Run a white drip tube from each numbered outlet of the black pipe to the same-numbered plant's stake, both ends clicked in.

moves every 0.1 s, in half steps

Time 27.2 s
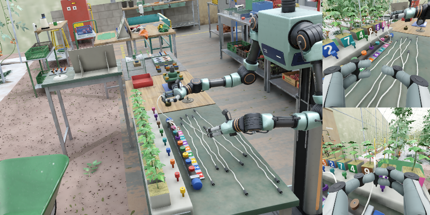C523 R482671669416508447446498584002t500489629i512506630m488509630e610661709 L540680582433543560570512570020t500519629i512482631m488482630e659659552

R442522490499504504500 L598478445462506479500
R450530490 L574482459464504478500
R461534491 L551488473468504479500
R474532496 L528492487475504483500
R487522499 L512494497483502490500
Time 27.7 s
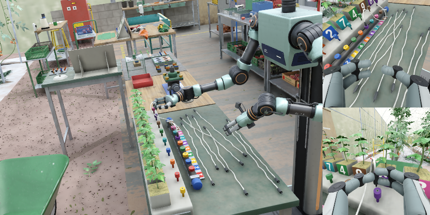C523 R470678666415506448448498585002t500489629i512506630m488509630e596657703 L557678571444570546575519563020t500519629i512482631m488482630e667646531

R498512499 L504496501490500494500
R502502500
hold
hold
hold
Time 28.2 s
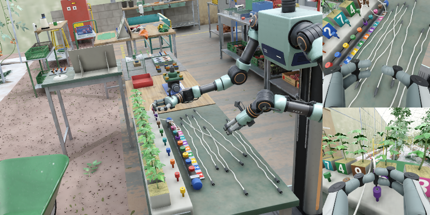C523 R469680666415506448448498585002t500489629i512506630m488509630e595657702 L558677571447574542576520562020t500519629i512482631m488482630e666648533

hold
R501500504 L500498502
L501498504
hold
hold
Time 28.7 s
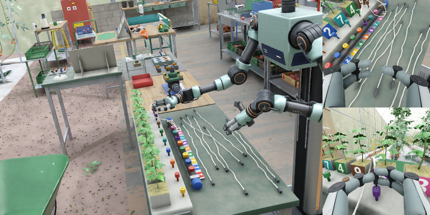C523 R468681666415506448448498585002t500489629i512506630m488509630e595656702 L558677571447574542576520562020t500519629i512482631m488482630e666648534

L502498500
hold
R500500500499500502500
R498504499495500505500
R498508499495500505500
R500508500
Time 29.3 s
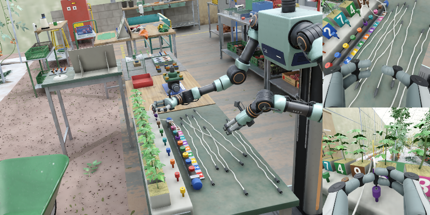C523 R468682666415503448448498585002t500489629i512506630m488509630e593656701 L558677571447574542576520562020t500519629i512482631m488482630e666648534

R502510501
R502510501
R502514501
R503520503502500500500
R503522503
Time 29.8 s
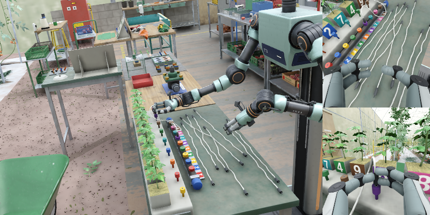C523 R468684666415502448448498585002t500489629i512506630m488509630e592655701 L558677571447574542576520562020t500519629i512482631m488482630e666648534

R503518503501502498500
R503518505
hold
R503518505501500498500
R505522505
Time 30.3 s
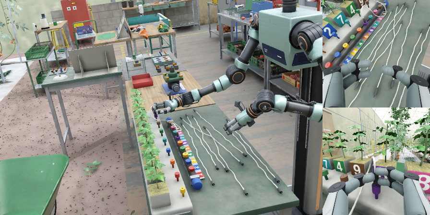C523 R468684666414502448448497585002t500489629i512506630m488509630e591655700 L558677571447574542576520562020t500519629i512482631m488482630e666649534

R506530507503500495500
R506540507
R508546508505502495500
R508542508
Rm500480487
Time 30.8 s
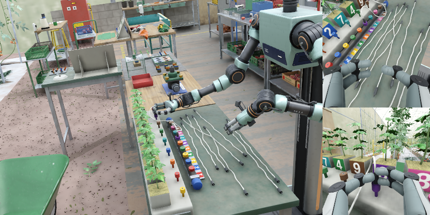C523 R468686666415503448448496585002t500489629i512506630m488509630e591654700 L559677571447574542576520562020t500519629i512482631m488482630e666648534

R506534507501500494500
R503518503499500496500
R502506501498502499500
R500496500496502501500
R500492500
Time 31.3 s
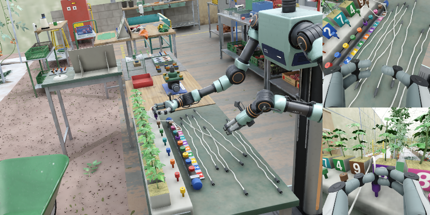C523 R468685666414503449449498586002t500489629i512506630m488509630e592655700 L558677571447574542576520562020t500519629i512482631m488482630e666649534

hold
R500492500
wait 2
Rt500520485i500483489m500482489
R500494498t500510492i500494494m500492494
Rt500498499i500507499m500504499
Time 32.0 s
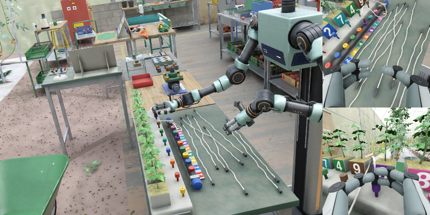C523 R468685666414502449449498586002t500488629i512506630m488509630e592655700 L558677571447574542576520562020t500519629i512482631m488482630e666648534

Rt500493501i500512500m500509500
Rt500492501i500513501m500509501
R502494501t500492502i500509501m500508501 L502500500500502500500
R517488510t500497500i500503500m500503500 L500500498495504497500
R531476517m500501500 L497498497490506492500
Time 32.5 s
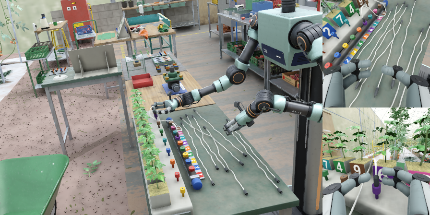C523 R469684666414502449449498586022t500480630i512519630m488519631e594656701 L558677571448575541577520560020t500519629i512482631m488482630e665649534

R542470521504498499500t500501500i500499500m500499500 L493500489485508487500
R546470518507494496500 L487504482482510486500
R538478513513490493500 L487506481485510489500
R529486507520488491500 L489504482489506490500
R524490506526486489500 L488504478490506492500
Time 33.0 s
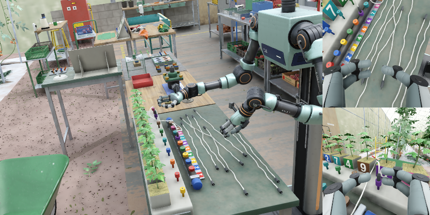C523 R478678670418511444443492582020t500481630i512518630m488518631e605659709 L555679567460585535584519552020t500519629i512482631m488482630e654654539

R528492505530482487500 L486506475490506492500
R532492504537478483500 L480510468487506491500
R538496505544474479500 L473514459483508488500
R540504505550472475500 L467518450482510486500
R541510500553470473500 L463520443482512484500
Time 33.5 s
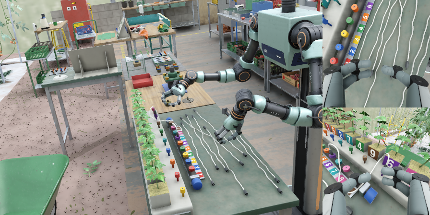C523 R487678671435545439425478563020t500481630i512518630m488518631e604657716 L548682557470592526589516543020t500519629i512482631m488482630e641656543

R540514496555470474500 L462524439480512484500
R540518494555470474500 L462526437480510484500
R537522493555470472500 L465526441480510486500
R537526491555468472500 L465528441480512486500
R534534488555468472500 L463530443480512486500
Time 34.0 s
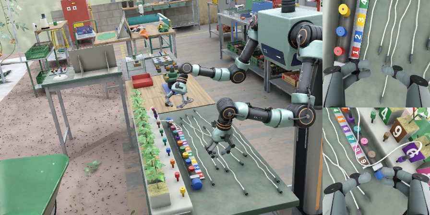C523 R498685670466584458407476527020t500481630i512518630m488518631e594656705 L538690541486598512595510531020t500519629i512482631m488482630e622653546

R530538488555470472500 L466530447480510486500
R524538488553470474500 L470530454480510486500
R522538488552470475500 L474530463480510486500
R518538491548474478500 L481528472481510488500
R513536495541478482500 L486526479485508491500
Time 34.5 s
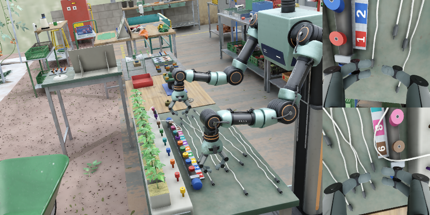C523 R504696667495600497400494493020t500481630i512518630m488518631e585650683 L530699528500600496598501520020t500519629i512482631m488482630e608648551

R510538498524488490500 L492526483490504494500
R508538498 L495526489
R507526502502500500500 L499516496
hold
hold
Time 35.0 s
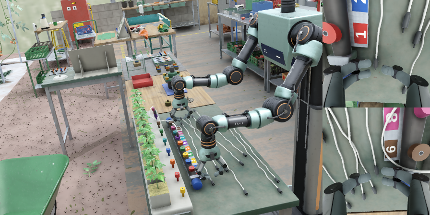C523 R506704667500600508401501487020t500481630i512518630m488518631e584648679 L529704526502600492598499519020t500519629i512482631m488482630e604647552

hold
L504508501500502502500
L505518503500504502500
L507524502500504502500
L505526503i500498500
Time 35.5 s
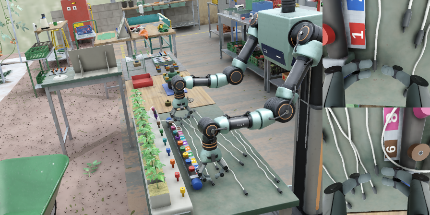C523 R506703667499600508401500487020t500481630i512518630m488518631e584648679 L530707526500600492599501517019t500519629i512484630m488482630e606648552

L507520502500496498500
L509512504500492498500i500496501
L511506503500490498500
L513504503499488496500i500497501
L513506503
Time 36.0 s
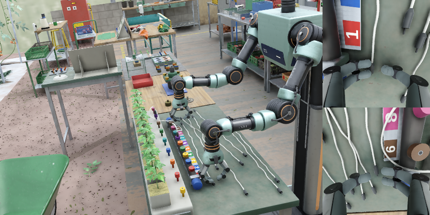C523 R505704667500600508401501487020t500481630i512518630m488518631e584648679 L531710526500600491597502523019t500519629i512482631m488483629e608650553

L509508502m500499502
L506512501i500501500
L504512501m500497504
L504512501m500495505
Lm500494506
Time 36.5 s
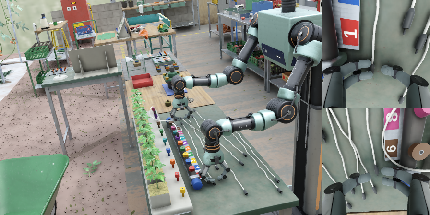C523 R506703667499600508401500487020t500481630i512518630m488518631e584648679 L532710526501600491597501524018t500519629i512482631m488486627e608649553

Lm500493507
Lm500492508
Lm500491508
Lm500490509
Lm500489509
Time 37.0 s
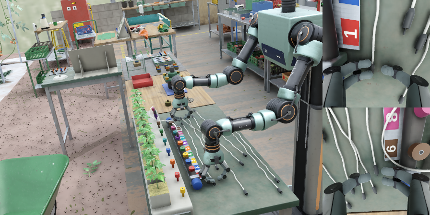C523 R506703667499600508401500487020t500481630i512518630m488518631e584648679 L532710526501600491597502524018t500519629i512482631m488486627e608650553

Lm500488510
Lm500488510
L504516501m500487510
Lm500486510
L506512501m500485510
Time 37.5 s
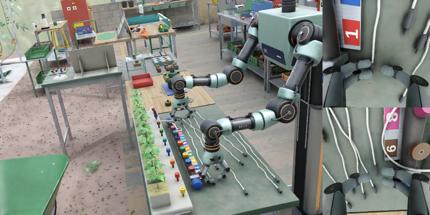C523 R506703667499600508401500487020t500481630i512518630m488518631e584648679 L532710526500600490597502524019t500519629i512482631m488484629e608649553

L509496502
L509480502m500486509
L506474501m500490506
L504470499m500504497
L502480501m500510494
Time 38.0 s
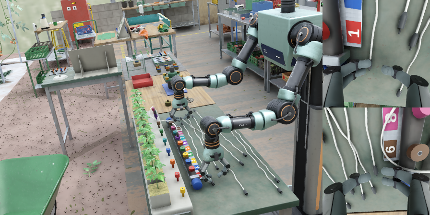C523 R505703667500600508401501487020t500481630i512518630m488518631e584648679 L532705526502600491597500524025t500519629i512482631m488471638e609650552

Lm500510493
Lm500506496
Lm500503498
hold
hold
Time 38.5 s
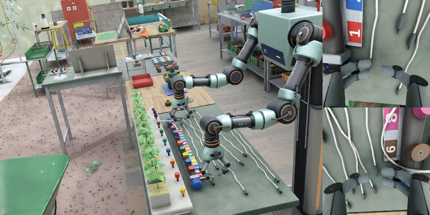C523 R506703667500600508401501487020t500481630i512518630m488518631e584648679 L532705526502600491597500524020t500519629i512482631m488481631e609649552

hold
hold
hold
hold
L487496497500508500500
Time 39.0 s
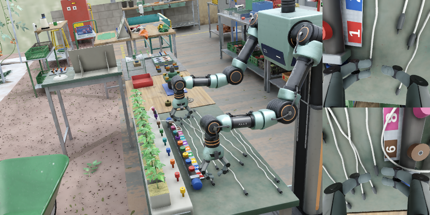C523 R506703667499600508401501487020t500481630i512518630m488518631e584648679 L532705526502600491597500524020t500519629i512482631m488482631e609649552

L474494494502514500500
L479494497502512500500
hold
hold
hold
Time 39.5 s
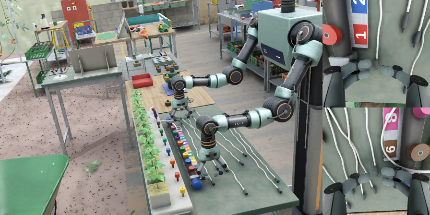C523 R505703667499600508401501487020t500481630i512518630m488518631e584648679 L528704526502600492599500517020t500519629i512482631m488482631e605647552

hold
L504508501498500500500
L508520500
L509526502
L506526501
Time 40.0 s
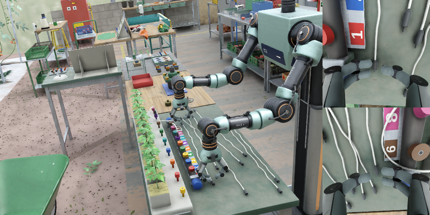C523 R506703667499600508401501487020t500481630i512518630m488518631e584648679 L529707526501600491599500517019t500519629i512484630m488482631e606648552

L507520502500496500500
L509514504500490498500i500497501
L511506503500488498500i500497501
L511502503500490498500i500497501
L511504501i500497501
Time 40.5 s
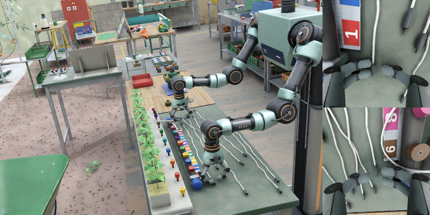C523 R505704667500600508401501487020t500481630i512518630m488518631e584648679 L532710526501600491597501523020t500519629i512482631m488482631e609650553

L506506501i500499500
L504508501500498498500
L502508501
Li500501500
hold
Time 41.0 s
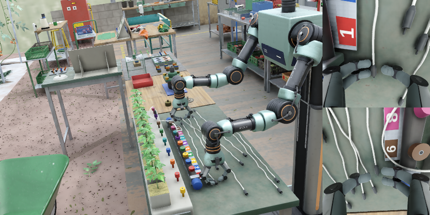C523 R506703667499600508401500487020t500481630i512518630m488518631e584648679 L533712526501600491597501524020t500519629i512482630m488482631e609650553

hold
hold
hold
Lt500495500i500504501m500505500
hold
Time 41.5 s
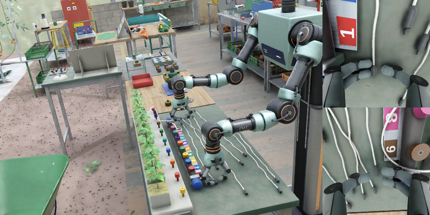C523 R506703667499600508401501487020t500481630i512518630m488518631e584648679 L533712526501600491597501524018t500518629i512484630m488482631e609650553

Li500504501m500505500
Lt500497500i500504501m500505500
Lt500497500i500504501m500505500
Lt500497500i500504501m500505500
Lt500502500i500504501m500500499
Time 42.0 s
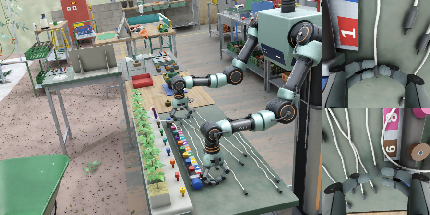C523 R506703667499600508401501487020t500481630i512518630m488518631e584648679 L532712526502600491597501524007t500513630i512490630m488489632e608650553

Li500505500
Lt500499499i500501500m500503499
Lt500488493i500507495m500510495
Lt500480487i500513491m500517491
Lt500477482i500517488m500519487
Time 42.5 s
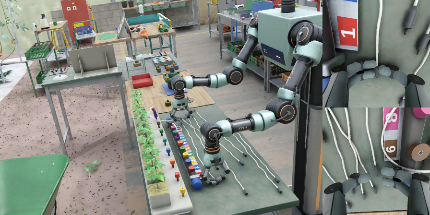C523 R506703667500600508401501487020t500481630i512518630m488518631e584648679 L532712526502600491597500525003t500512628i512492629m488491630e608650553

Lt500479484
L502500501t500479484m500519488
Lt500479484
Li500517489m500520488
hold
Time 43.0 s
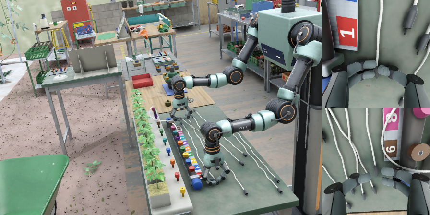C523 R506703667499600508401501487020t500481630i512518630m488518631e584648679 L532712526502600491597500524002t500511628i512493629m488491630e608650553

R503500495500498500500 L503496497
R506500484500492500500 L506488484
R510500473500486502500 L510480473t500480485i500516490m500519489
R511500470500484502500 L509482471t500483488i500513492m500516491
R511500477500486502500 L509490477t500484489i500513493m500515491
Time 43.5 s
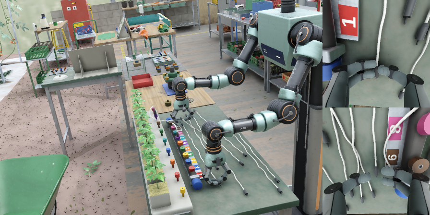C523 R507704662498600508402500479020t500481630i512518630m488518631e586649676 L534710522502600491597500525002t500511629i512493630m488491631e609649550

R505500488
L502496500i500513492
hold
L500498502
R502498501
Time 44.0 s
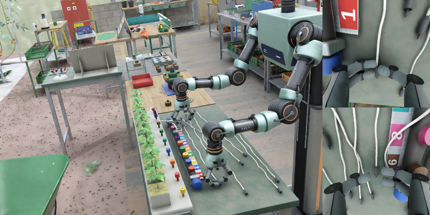C523 R507704660498600508403500476020t500481630i512518630m488518631e586649674 L534709520502600491597500524002t500511629i512493630m488491631e609648549

hold
hold
R505508503500504500500
R507520502500508498500
R507526502500508498500
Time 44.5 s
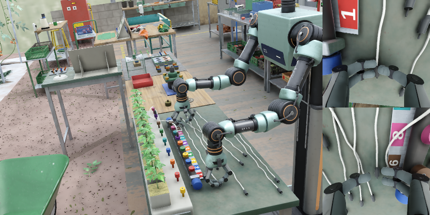C523 R508706660498600508402500478020t500481630i512518630m488518631e587649675 L534709520502600491597500524002t500511629i512493630m488491631e609648549

R505526503500506500500
R507518504500506500500
R511512503501508498500
R509502504500510498500
R513498503500510500500
